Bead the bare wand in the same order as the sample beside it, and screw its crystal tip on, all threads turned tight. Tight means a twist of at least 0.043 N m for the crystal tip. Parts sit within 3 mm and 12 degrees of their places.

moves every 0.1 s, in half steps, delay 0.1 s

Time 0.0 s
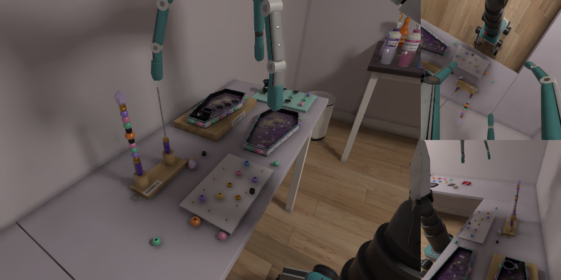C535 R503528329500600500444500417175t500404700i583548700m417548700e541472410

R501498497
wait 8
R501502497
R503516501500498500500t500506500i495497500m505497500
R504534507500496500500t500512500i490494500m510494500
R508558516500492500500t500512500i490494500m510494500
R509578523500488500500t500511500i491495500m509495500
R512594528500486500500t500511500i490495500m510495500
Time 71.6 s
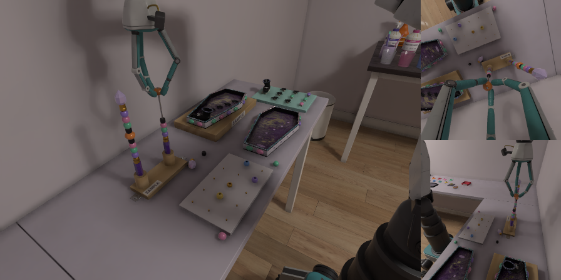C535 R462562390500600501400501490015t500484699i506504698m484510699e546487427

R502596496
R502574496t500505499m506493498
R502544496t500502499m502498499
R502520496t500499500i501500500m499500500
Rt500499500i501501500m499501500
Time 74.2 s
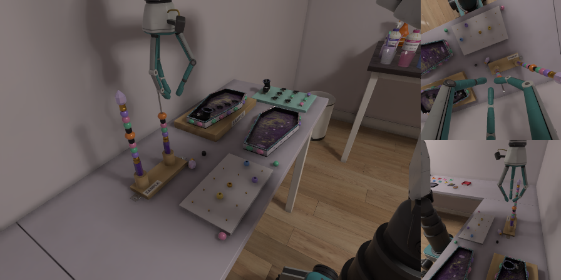C535 R472565395500600501400500490020t500482699i513508699m487508699e555489435

R570628535
R561632533
R554634529e537566537
R542638522e522568526
R530636516e512568518
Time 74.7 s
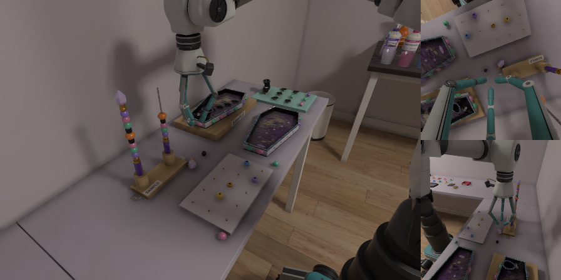C535 R485591403500600500400500490022t500482700i515509699m485509699e564500445

R519618506
R509592503
R504554499
R502526499
R501508497
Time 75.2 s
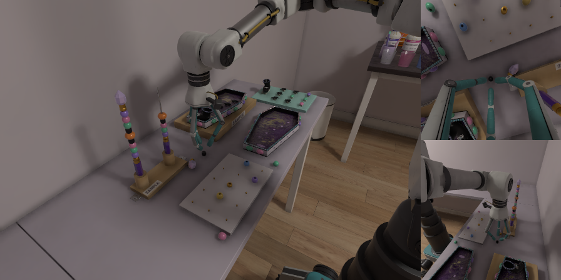C535 R489612405501600500400501490022t500482700i515509699m485509699e565511447

hold
hold
hold
R502512499
R502526499
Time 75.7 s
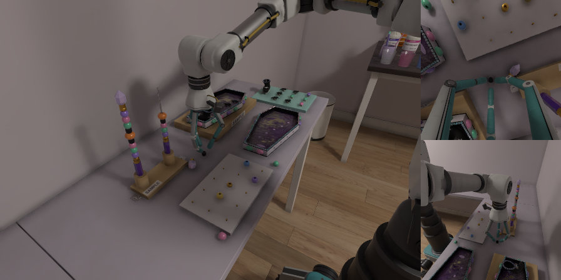C535 R489614405500600501400500490022t500482700i515509699m485509699e565512447

R502534499
R501532497
R501522497
hold
hold
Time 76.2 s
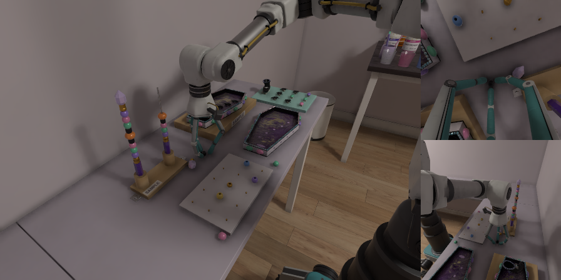C535 R489620405500600501400501490022t500482700i515509699m485509699e564516447

Rt500503500i499499500m501499500
Rt500505500i497498500m503498500
hold
Rt500505500i497498500m503498500
Rt500505500i497498500m503498500
R501498497498500501500t500505500i497498500m503498500
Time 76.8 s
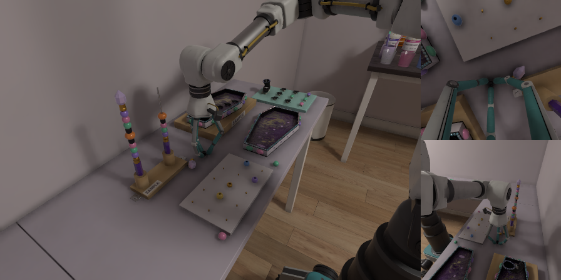C535 R489620405500600501400500490014t500487700i512507699m488507699e564516447

Rt500501500i500501500m500501500
Rt500504498i495497498m505497498
R501496497t500507497i491495496m509495496
R501476497
R498448497i492495497m509494497e506470501
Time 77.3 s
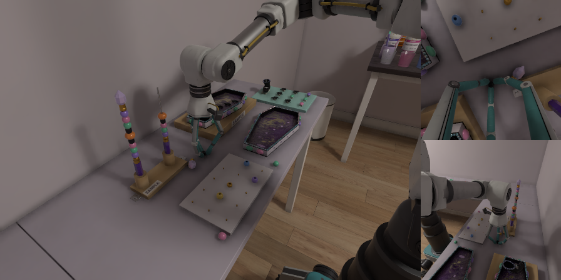C535 R489620405500600500400500490011t500490699i510506699m489507699e565516447

R496412493e507450500
R490386490e505436497
R484368484
R477362477
R470360470
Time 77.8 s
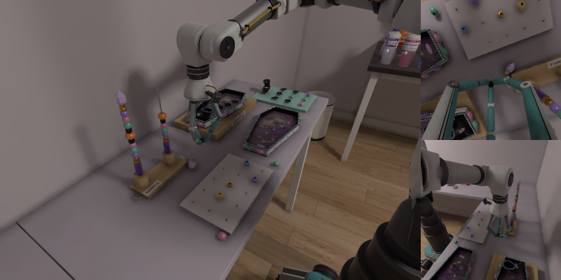C535 R488605404500600500400500490010t500490699i510506699m489506699e566507447

R464362464
R457364459e465434463
R452368458e465434459
R446368459
R438372462
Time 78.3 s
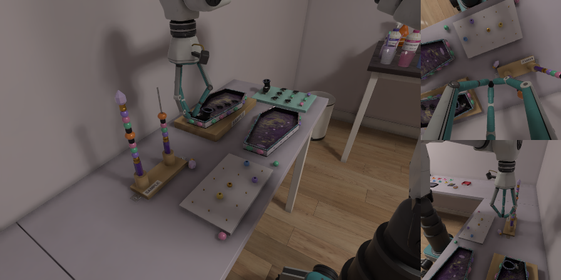C535 R480578398500600500400500490010t500490699i510506699m489506699e561494441

R431376470
R428386476
R434404482e455464444
R448428487
R468456493
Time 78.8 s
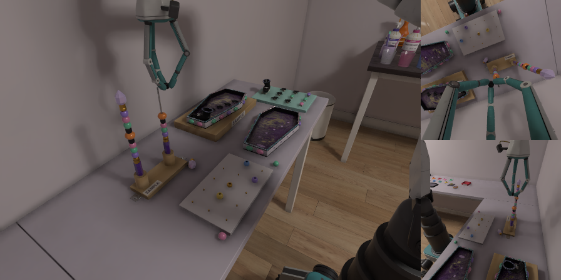C535 R467555393500600500400500490010t500490699i510506699m490506699e551485430

R485476496
R496490498
hold
hold
hold
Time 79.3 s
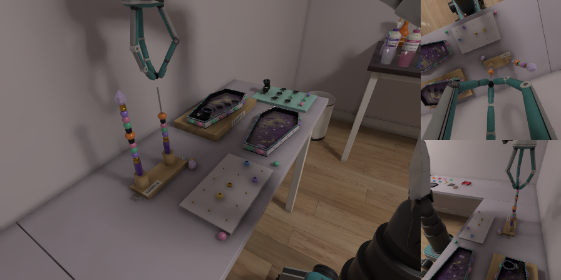C535 R463550392500600500400500490010t500490699i510506699m489506699e549482426

R501500497
R501504497
R501510497
R502514496
R502514496
R502514496
R501514497
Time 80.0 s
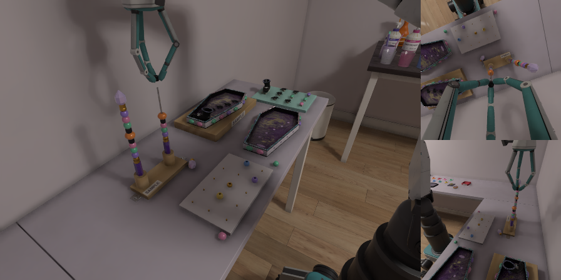C535 R463552392500600500400500490010t500490699i510506699m489506699e549483427

R501514497
R501514497
R501514497
R501514497
R501514497
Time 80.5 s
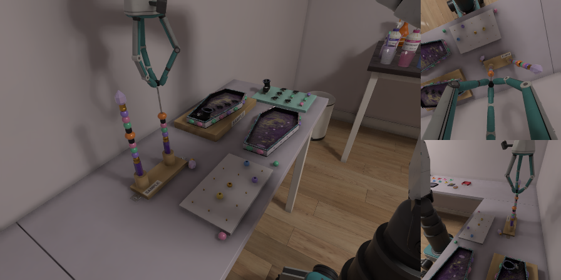C535 R463555392500600500400500490010t500490699i510506699m489506699e548485428

R501510497
Rm510495496
hold
hold
R502520496
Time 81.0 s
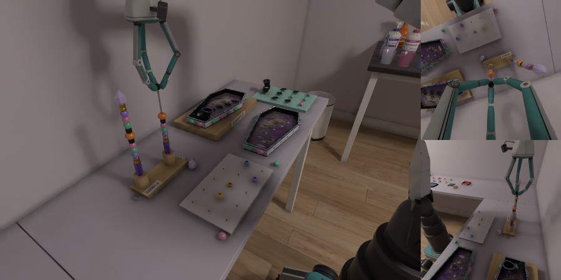C535 R463557392500600500400500490010t500490699i510506699m490506699e548486428

R502544496
R501570497e494532509
R499582498
R501574497
R501558494t500504499i494498498m507496497
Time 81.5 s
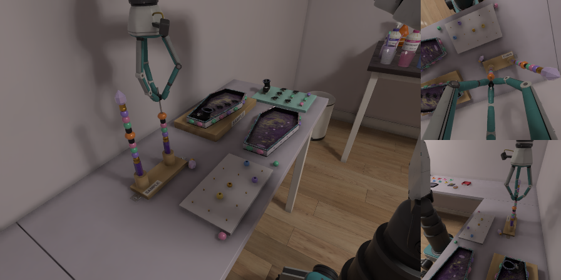C535 R463566392500600500400500490010t500490699i510506699m490506699e548490429

R501534497t500501499i498499499m502499499
Rt500499500i501500500m499500500
R501506497t500499500i501500500m499501500
Rt500498500i502501500m499501500
Rt500498500i502501500m498501500
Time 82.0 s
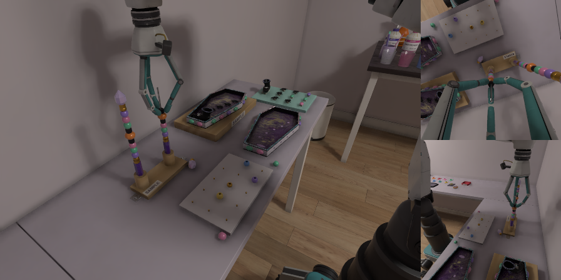C535 R463574392500600500400500490013t500488699i512507699m489507699e547493430

Rt500497500i503502500m497502500
Rt500496500i502501500m497501500
hold
Rt500498500i501501500
hold
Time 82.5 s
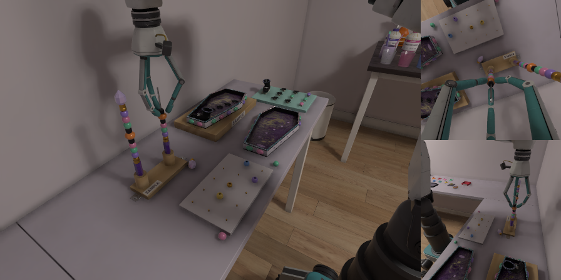C535 R463574392500600500400500490022t500483699i515509699m485509699e547494430

hold
R501470497t500498500i501501500m499501500
R501442497
R501404497e505454487
R504386495m499500500
R512394497499494498500
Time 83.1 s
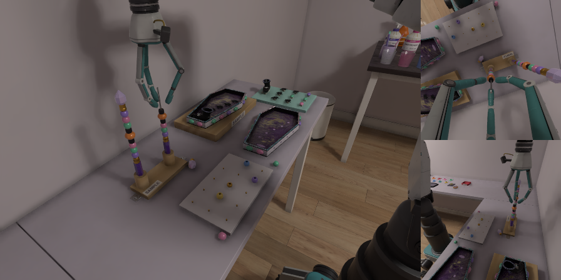C535 R463565392500600500400500490025t500481699i516510699m484510699e548491430

R528422495498488497500
R555472499496476493500
R580514501493468490500
R602552501490460490500
R611574500488456489500e561546565
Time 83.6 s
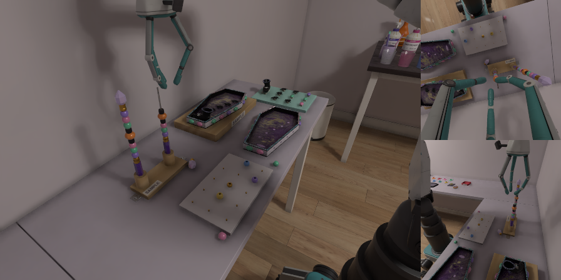C535 R472556392503600497403503478025t500481699i516510699m484509699e552485431

R615586499485452488500e565552564
R614592500485452488500e563556561
R615594499483452490500e562564555
R614594500483452490500e565564553
R613594498482452491500e568568550
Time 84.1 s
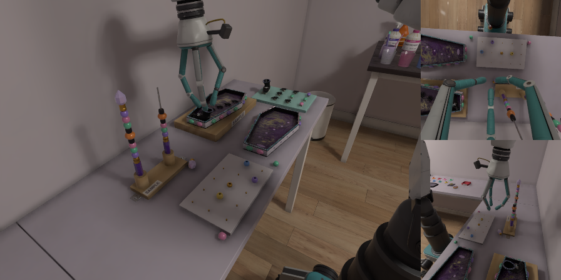C535 R495573392512599490415505448025t500481699i516510699m484509699e564495444

R613594498480454492500e569566545
R614594500481454494500e571568541
R614594500479454495500e572564535
R614594500479454495500
R613596498479454495500
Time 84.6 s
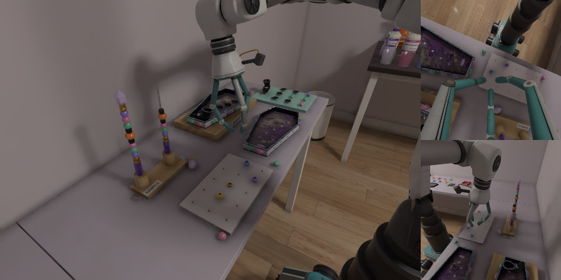C535 R517592393521596483436500423025t500481699i516510699m483509699e578507453

R610596498478454496500
R604594497478456496500
R584582496481464496500
R560566493486474497500
R536542492
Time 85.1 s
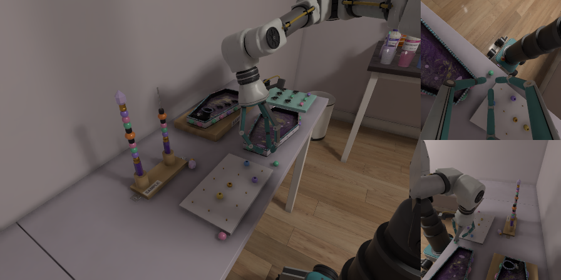C535 R538610392529593476460489409025t500481699i516510699m484509699e591520457

hold
R507506496498498501500
hold
hold
hold
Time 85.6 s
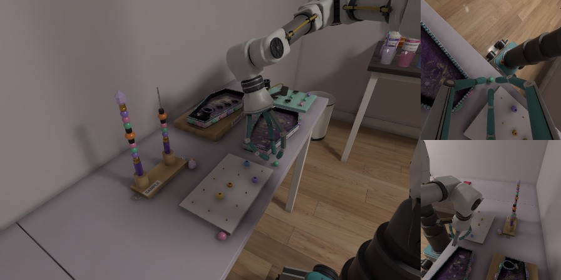C535 R541614392531592475464487408025t500481699i516510699m483509699e593523457

R500500500498502494500
R498502501495506489500e489498498
R496504501494508485500
R497506499493510483500
R501512494494508487500
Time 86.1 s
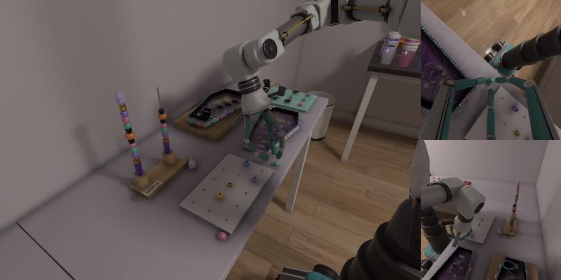C535 R541614392534590472462487409025t500481699i516510699m483509699e592523457

R507520493496506491500
R512524489
R511524488
R508516490500500500500
hold
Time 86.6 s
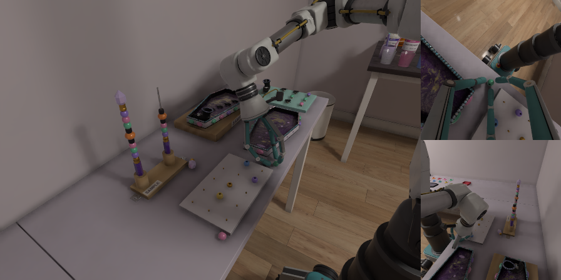C535 R543618390539587469457487411025t500481699i516510699m483509699e590525457

hold
Rt500502500i499499500m501499500
Rt500504501i497498501m503498501
hold
Rt500505500i496498500m503498500
Rt500506500i495497500m504497500
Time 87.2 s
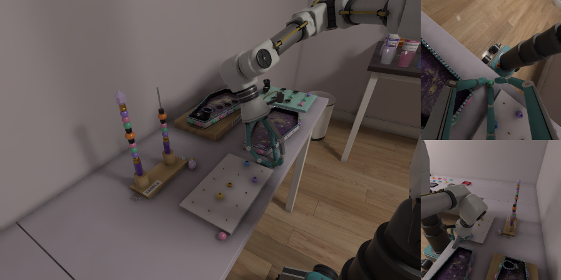C535 R543619390538587469457487411019t500484700i514508700m487508699e590526456

Rt500506500i495497500m504497500
Rt500501500i499499500m500500501
Rt500504498i494496497m505497498
R501498497m506497497
R501490497507504500500t500506498i493496497m507496497
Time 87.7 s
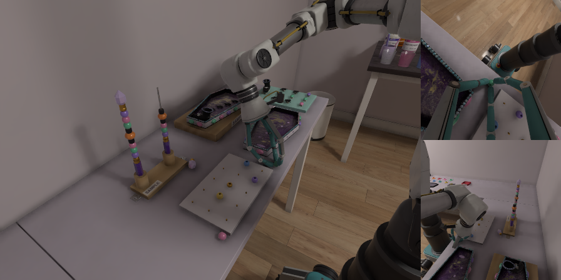C535 R543619390538587469457487411013t500488700i511507700m488507700e590526456

R501480494513512498500
R500470493523520499500
R499466491532526497500
R495464489538532499500i498499500
R491464487538534499500
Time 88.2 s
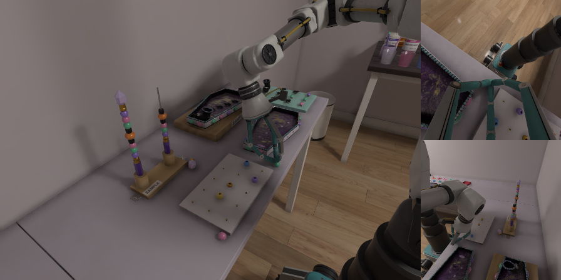C535 R543616390537589474450496414001t500493698i506503698m494503698e589523457

R490472485534530501500t500498501i502501501m498501501
R492482488t500501500i498499500m502499500
Re488486496
Rt500499501i502501501m498501501
R501496497500502500500i502501501m498501501
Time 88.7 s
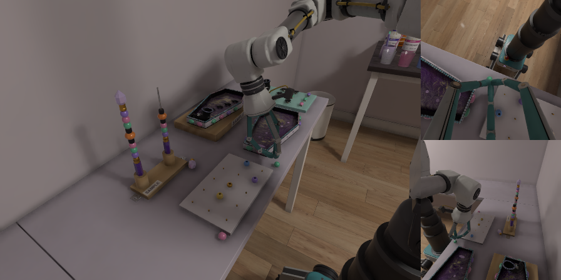C535 R541611389533593487436512424001t500493699i506503698m494503698e584519455

Rm499501501
hold
Rt500499500i501501500m499501500
R494482499502500503500t500493500i506503500m494503500
R486458500503500508500t500490500i509505500m491505500
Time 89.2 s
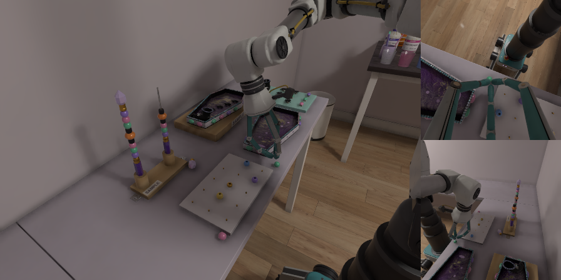C535 R541611389533593486435512425005t500491700i508504699m492504699e584518455

R465440488508500519500
R445436469513500530500
R435466450517500539500
R434504438519500543500
R450538444517500539500
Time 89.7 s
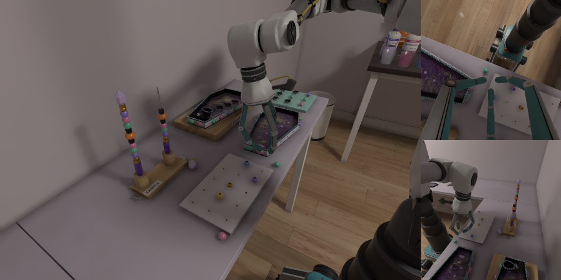C535 R533603386520598492434508425025t500481700i516509699m484509699e582513455

R470552460511500531500e474536491
R486542476507500522500e494530499
hold
hold
hold
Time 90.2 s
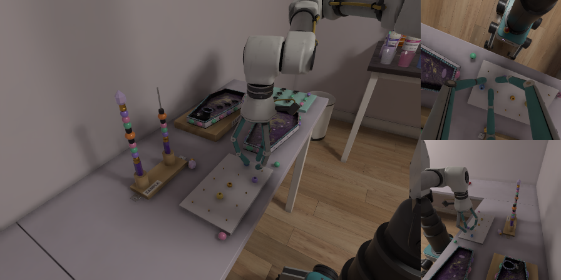C535 R525610380501600500433501426025t500481700i516509699m484509699e576518452

hold
hold
R507496503498492497500
R514494510496484493500
R522488519493474490500
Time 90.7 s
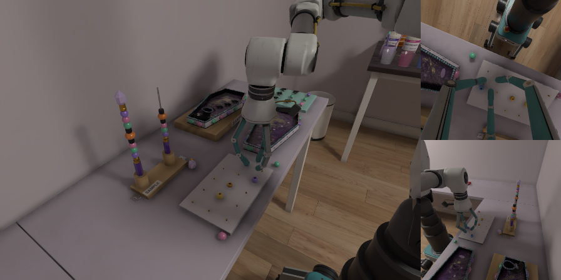C535 R526611380501600500434500425025t500481700i516509699m484509699e576519453

R530486526491466487500
R534482528490460485500
R536482531489458483500
R537482530486458483500
R537484530486458483500
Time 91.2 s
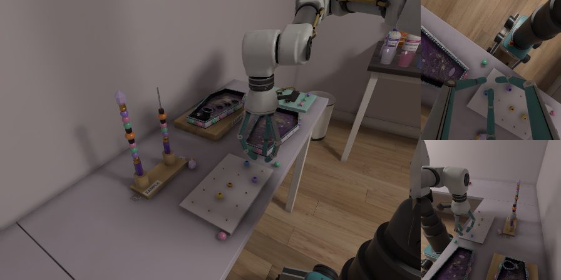C535 R532608385510599495454500411025t500481700i516509699m484509699e583516455

R536494529484458484500
R537506523483458485500
R532520515483458485500
R526532506484460487500
R519534499486468490500e494516499
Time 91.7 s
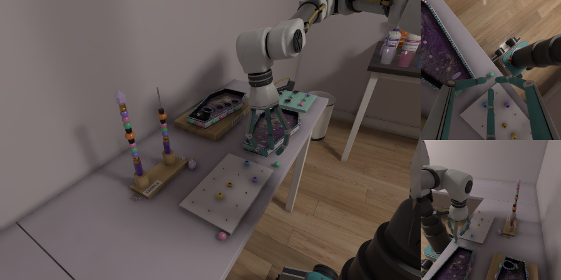C535 R540609390523597488481493402025t500481700i516509699m484509699e590516457

R512532497490478492500
hold
hold
R503502498500498500500
hold
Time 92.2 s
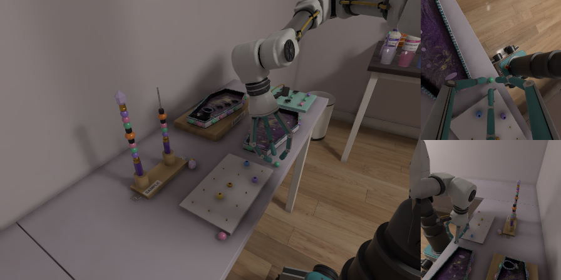C535 R542613390529595486492488401025t500481700i516509699m484509699e588518456

hold
hold
R502512496502506499500
R505526494503512501500
R509534492504512499500
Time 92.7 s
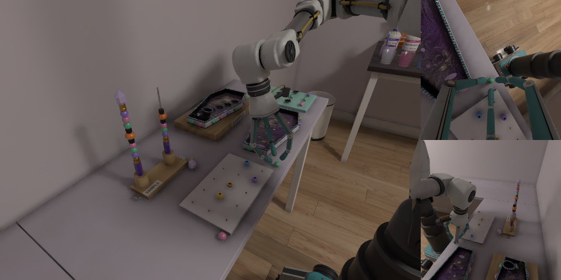C535 R543614390529595486491488401025t500481700i516509699m484509699e588518456

R509530492503510501500
R507520493
hold
hold
Rt500503500i498499500m502499500
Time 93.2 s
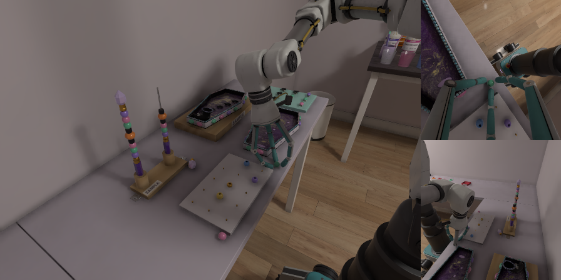C535 R544619389528595486486489402025t500481700i516509699m484509699e589522456

Rt500506500i496498500m503498501
Ri496498500
Rt500506500i496498500m503498500
Rt500505500i496498500m504497500
Rt500501500i499500500m500499500
Rt500504498i494496498m505496498
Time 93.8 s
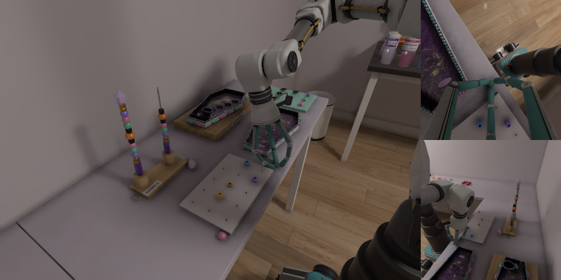C535 R544619389528595486486489402014t500488700i513507700m488508700e589522457

hold
R501498497502502499500
R501490497506508498500
R499480496512514499500m505498499
R498470494517524500500
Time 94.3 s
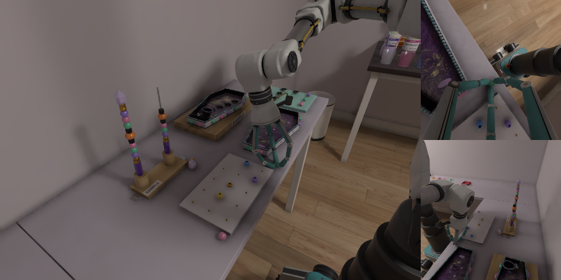C535 R544619389528595486485490402013t500489699i512507700m488507699e589522456

R497464492523532501500
R493462490527538501500
R489462488530540501500
R484466484530540501500
R480470482531540503500
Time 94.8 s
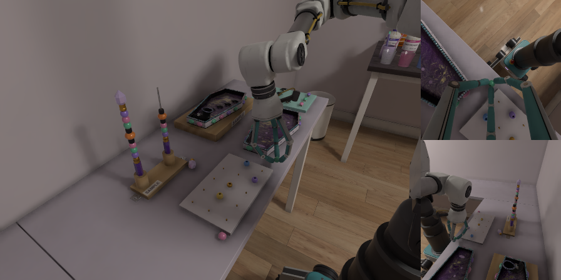C535 R543613389526597495465504406013t500489699i512507700m488508700e585518456

R475480478529542504500e442478479
R473486477529542507500
R470492474529542507500
R470496474528542510500
R469498475528542510500i494498498m505497498
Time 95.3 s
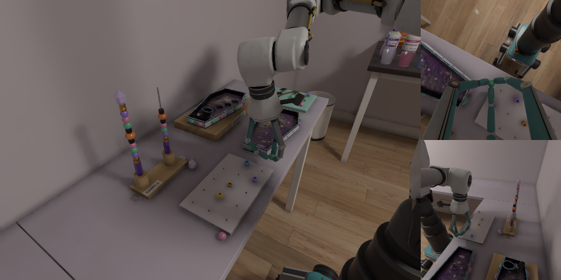C535 R538610386523597507441520422013t500489699i512507700m488508700e573514451

R469500475528542513500
R469500475528542513500
R469500475528542513500
R469500475526542514500
R469500475527540515500
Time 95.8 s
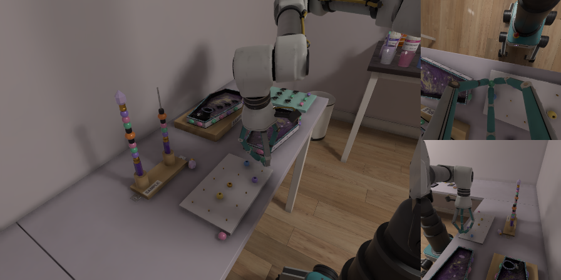C535 R532610382520596520420527447013t500489699i512507700m488507699e560513444

R469502475527540518500
R470504474527540518500
R471508476525540519500
R474512476525540519500e446506449
R477520480526540521500
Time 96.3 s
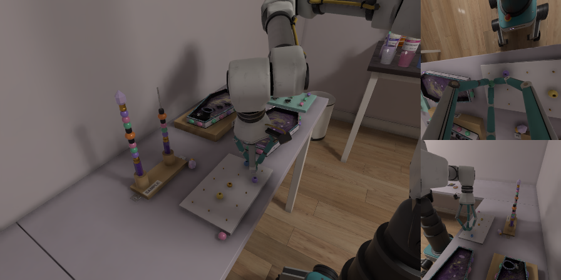C535 R525610379516593532406525476013t500489699i512507700m488507699e548514435

R483524482525536522500
R489528488520530518500
R494526492515522514500t500502499i496497498m504498498
R499518496t500501500i499499500m501499500
Rt500499500i501500500m499500500
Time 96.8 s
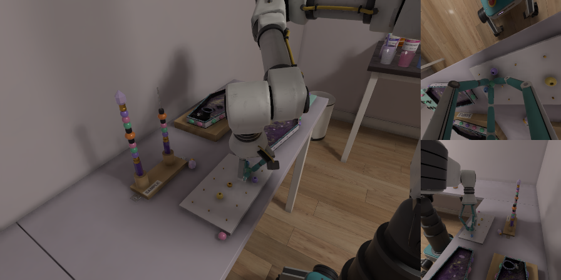C535 R522615377513590542401514501013t500489699i512507700m488507699e539517427

Rt500499500i501501500m499501500
Rt500498500i502502500m499501500
Rt500498500i503502501m498502500
Rt500497500i505504501m497502500
Ri506504501m499501500
